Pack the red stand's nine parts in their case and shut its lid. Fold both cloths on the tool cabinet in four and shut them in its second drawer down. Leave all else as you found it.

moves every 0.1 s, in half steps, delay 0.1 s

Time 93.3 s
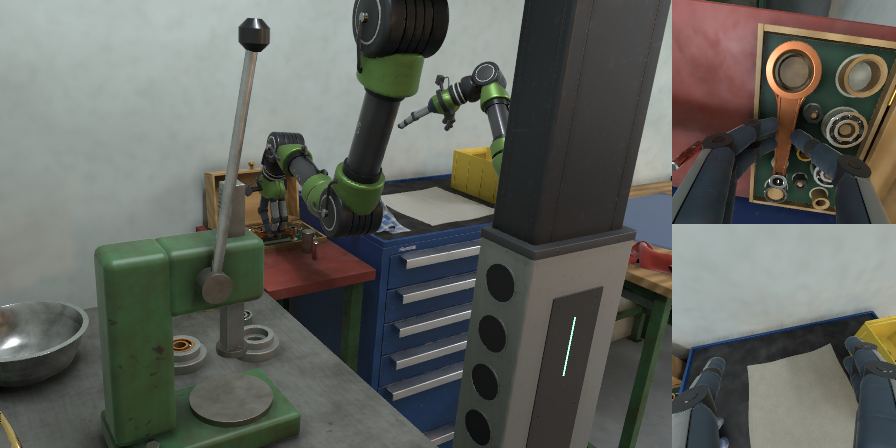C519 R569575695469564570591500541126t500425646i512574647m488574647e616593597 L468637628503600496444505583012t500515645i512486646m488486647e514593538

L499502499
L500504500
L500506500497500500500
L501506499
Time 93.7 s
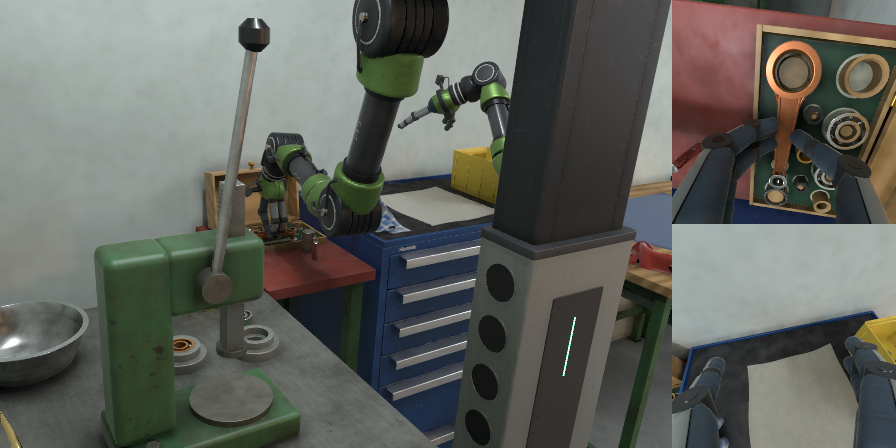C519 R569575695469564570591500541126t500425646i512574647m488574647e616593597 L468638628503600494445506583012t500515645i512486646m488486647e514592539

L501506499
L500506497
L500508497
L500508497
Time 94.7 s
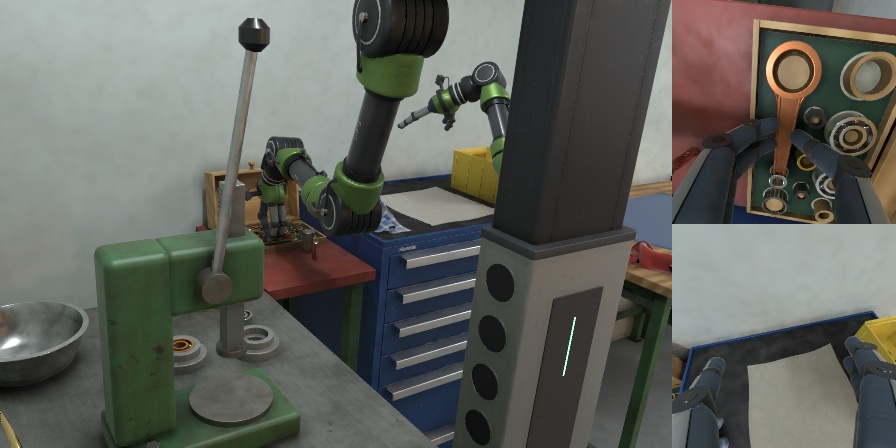C519 R569575695469564570591500541126t500425646i512574647m488574647e616593597 L468640628503600493445507583012t500515645i512486646m488486647e514592539

Lt500501500i500499500m500499500
Lt500502500i500497500m500497500
Lt500502500i500497500m500497500
hold
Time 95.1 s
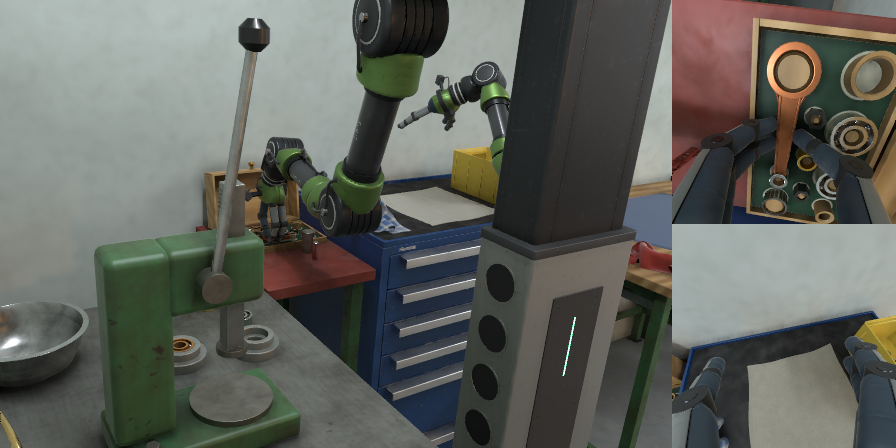C519 R569575695469564570591500541126t500425646i512574647m488574647e616593597 L468641628503600493445507583017t500518645i512484647m488484647e514592539

Lm500498500
L500498497i500498500m500497500
Lm500498500
hold
Lt500501500
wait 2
L501482499
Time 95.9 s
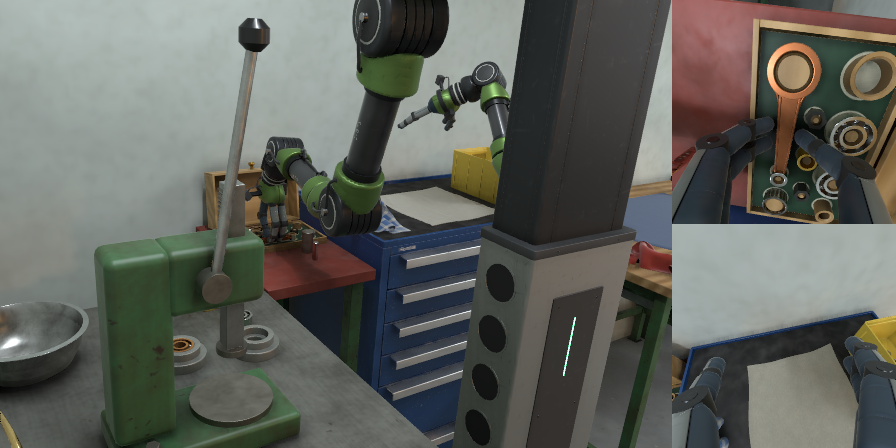C519 R569575695469564570591500541126t500425646i512574647m488574647e616593597 L468640628503600493445507583023t500521645i512481647m488481647e514592539

L501466499
L503448497
L505442494500498500500
L511444488500488500500
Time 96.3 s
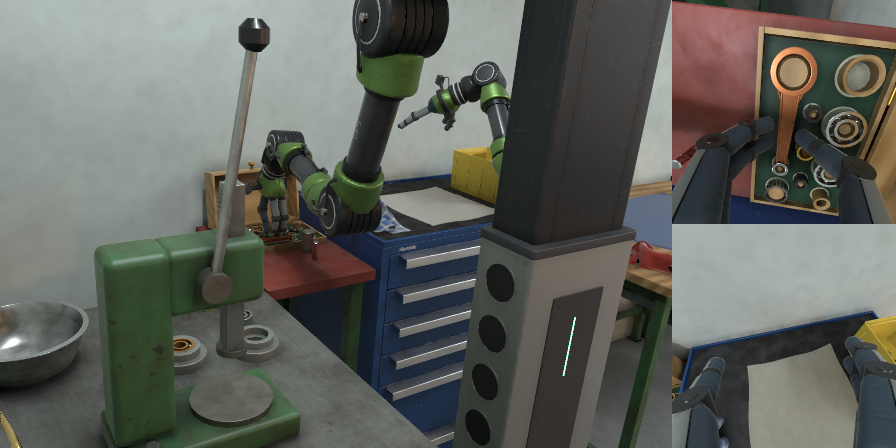C519 R569575695469564570591500541126t500425646i512574647m488574647e616593597 L468635628503600494445507583023t500521645i512481647m488481647e514592540

L516452482500476500500
L525464476501466499500
L531474472501460499500
L534484469500458500500
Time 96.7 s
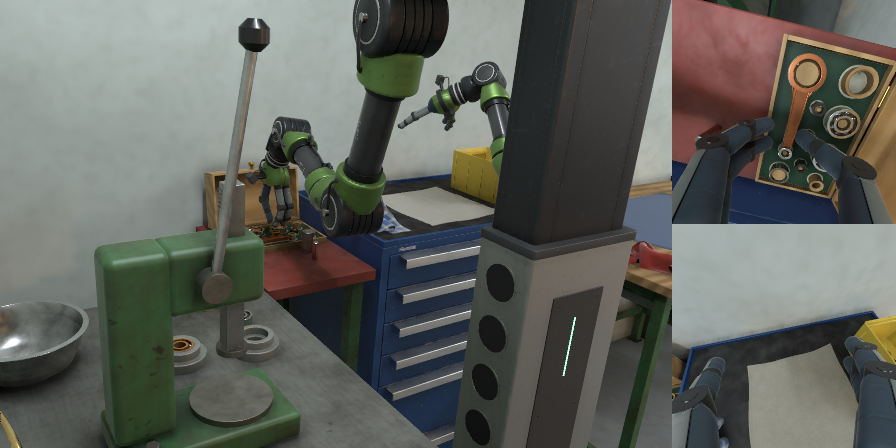C519 R569575695469564570591500541126t500425646i512574647m488574647e616593597 L471628625504600495435507575023t500521645i512481647m488481647e514593539

L536488468500458500500
L534490469501458501500
L531492469501458501500
L534492469500460500500
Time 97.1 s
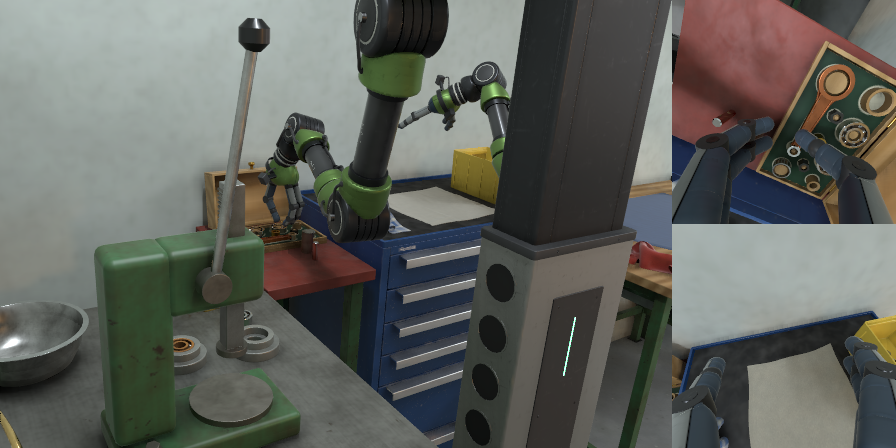C519 R570575695469564570591500541126t500425646i512574647m488574647e616593597 L476626620505600496419506558023t500521645i512481647m488481647e518594536

L534492469500460500500
L537494469500458500500
L538496467500458500500
L541496470500458500500
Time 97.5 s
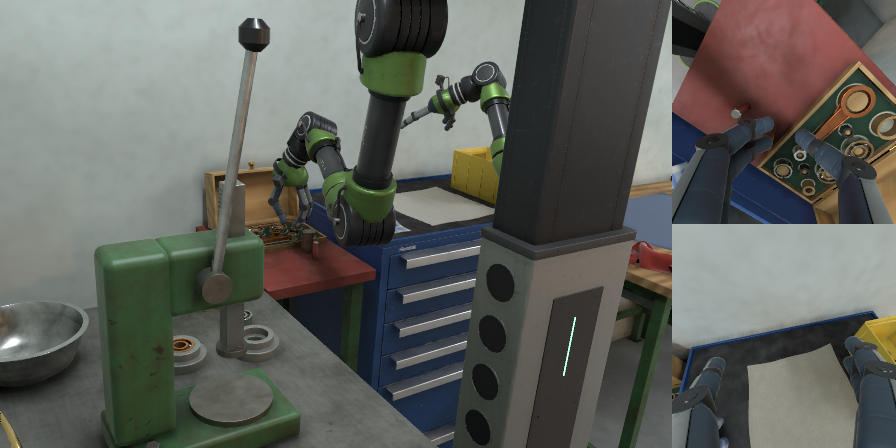C519 R569575695469564570591500541126t500425646i512574647m488574647e616593597 L482625616505600498408506538023t500521645i512481647m488481647e520595532

L543498471500458500500
L547502473500458500500
L551504474500458500500
L553512475499460499500
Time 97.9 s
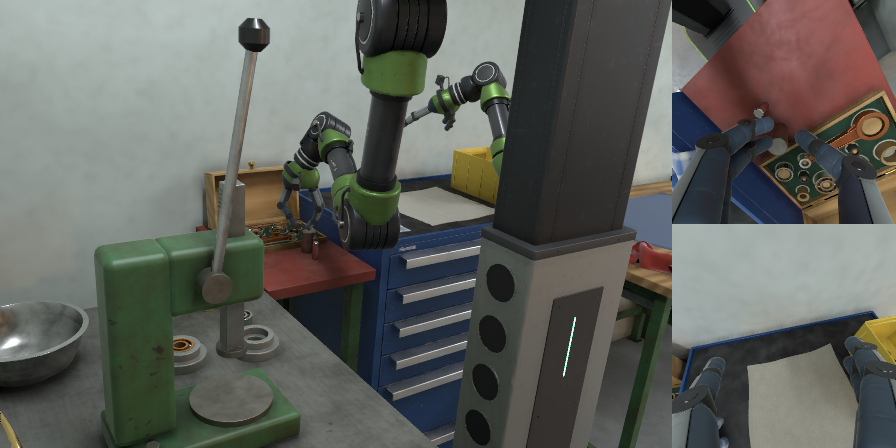C519 R570575695469564570591500541126t500425646i512574647m488574647e616593597 L489625612505600500401505516023t500521645i512481647m488481647e523596530

L547518478499462499500
L533524485499472499500
L519528491
L508522494
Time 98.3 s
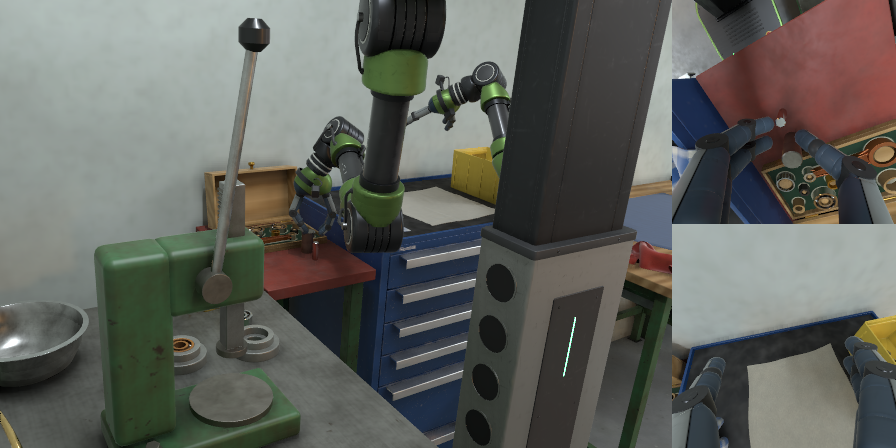C519 R570575695469564570591500541126t500425646i512574647m488574647e616593597 L496628609506600500400506497023t500521645i512481647m488481647e524596528

hold
hold
hold
hold
L500504497
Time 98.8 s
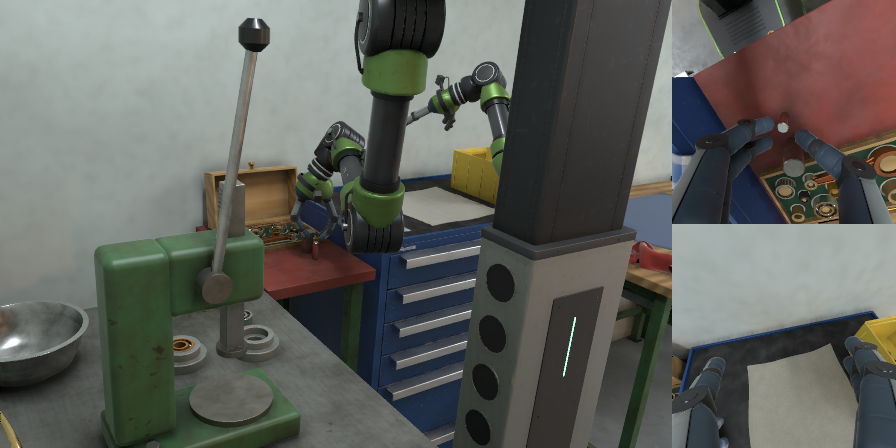C519 R570575695469564570591500541126t500425646i512574647m488574647e616593597 L496630608506600500400506495023t500521645i512481647m488481647e525596527

L500508497
L499516499
L499522499
L500526500503498500500
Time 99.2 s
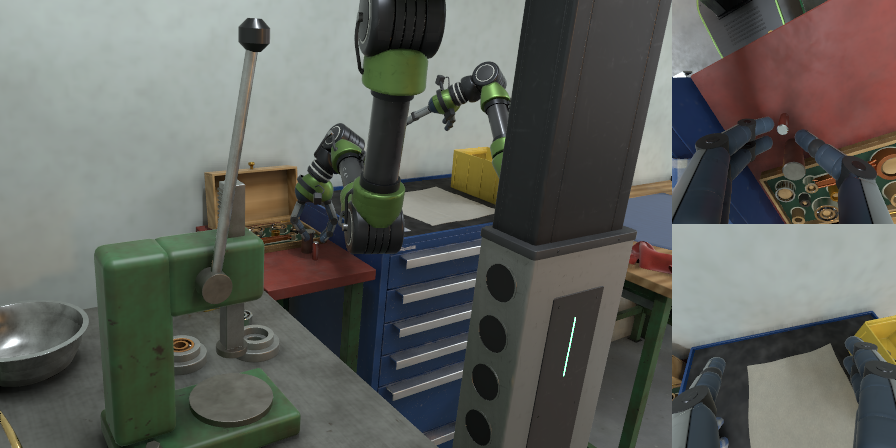C519 R570575695469564570591500541126t500425646i512574647m488574647e616593597 L496632608506600500400506495023t500521645i512481647m488481647e525596527

L501528499
L500524497
L500520497
L500510497500500500500
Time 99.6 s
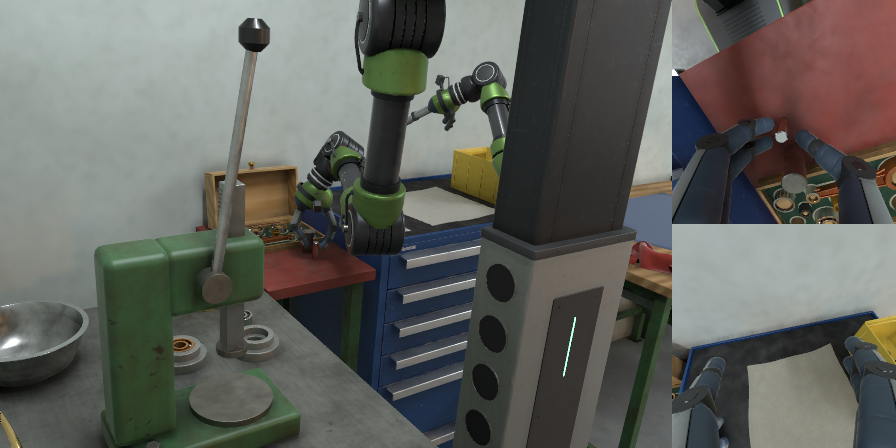C519 R570575695469564570591500541126t500425646i512574647m488574647e616593597 L496636608506600501400506494023t500521645i512481647m488481647e525597525

hold
hold
L500500500
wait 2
Lt500496500i500505500m500505500
Lt500495500m500506500
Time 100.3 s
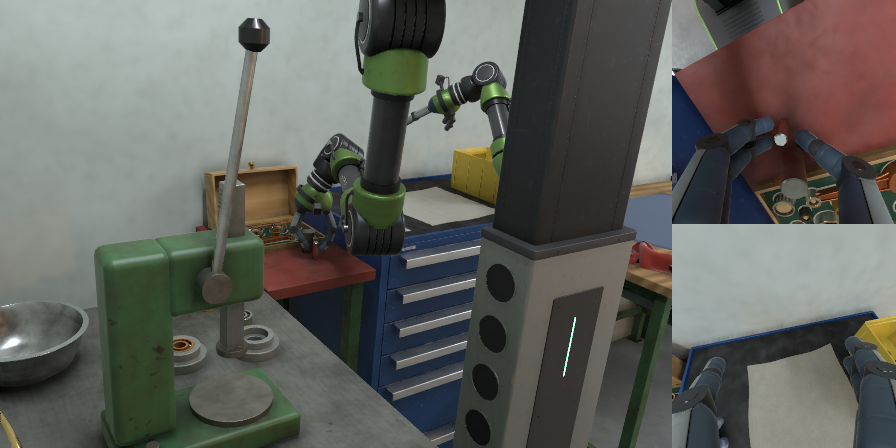C519 R570575695469564570591500541126t500425646i512574647m488574647e616593597 L496638609506600501400506494023t500521645i512481647m488481647e525597525

Li500506500m500506500
Lt500495500i500506500m500506500
Lt500495500i500506500m500506500
Lt500495500i500506499m500506499
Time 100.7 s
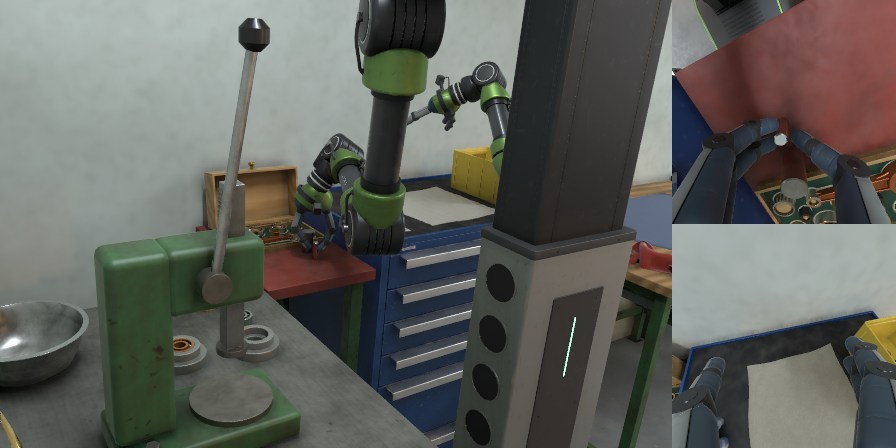C519 R570575695469564570591500541126t500425646i512574647m488574647e616593597 L496638609506600501400506494012t500516645i512486647m488487647e525597525

Lt500495500i500506499m500506499
Lt500499499i500502499m500502499
Lt500496498i500503499m500503499
Lt500493497i500505498m500504498
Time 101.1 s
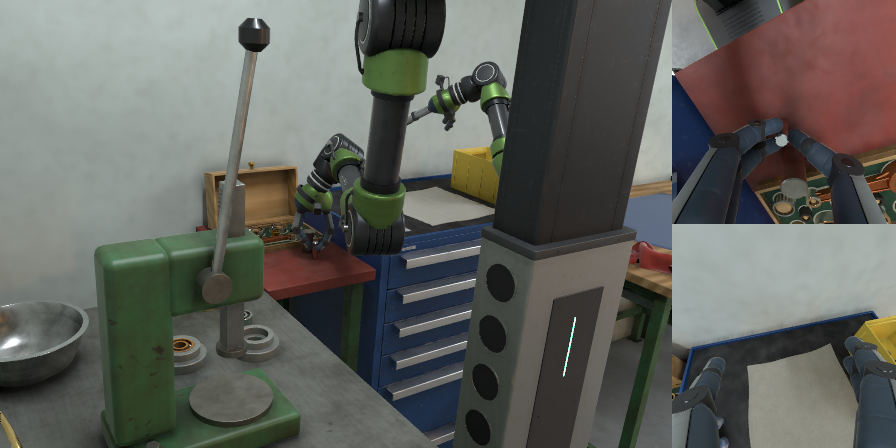C519 R570575695469564570591500541126t500425646i512574647m488574647e616593597 L496638609506600501400506494005t500513646i512490647m488491647e525597525

Lt500493497
Li500506498m500505498
hold
Lt500495498
